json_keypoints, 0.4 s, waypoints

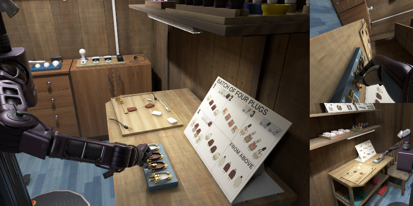R 473 -434 47, 56 -4 -82, 26 96 13, 0, tips 13 32 105, 14 42 105, 6 37 59, -8 34 53, -18 33 47. Base. Camera 270 -1044 587, 33 85 -42, 93 -37 -2
{"arm": {"points": [405.1, -428.8, 146.1, 470.3, -443.1, 45.9, 475.4, -424.0, 48.5], "thumb": [12.5, 32.4, 105.4], "index": [14.1, 42.4, 105.2], "middle": [5.6, 36.5, 59.3], "ring": [-7.9, 34.2, 52.8], "little": [-17.8, 33.0, 47.2]}, "base": [0.0, 0.0, 0.000]}

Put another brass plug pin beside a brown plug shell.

{"arm": {"points": [401.7, -423.7, 144.0, 468.9, -441.9, 45.8, 474.3, -422.8, 48.0], "thumb": [13.4, 38.7, 103.7], "index": [15.0, 39.3, 104.5], "middle": [5.6, 36.5, 59.2], "ring": [-8.0, 34.3, 53.1], "little": [-17.6, 33.0, 47.6]}, "base": [-0.1, -0.1, 0.000]}
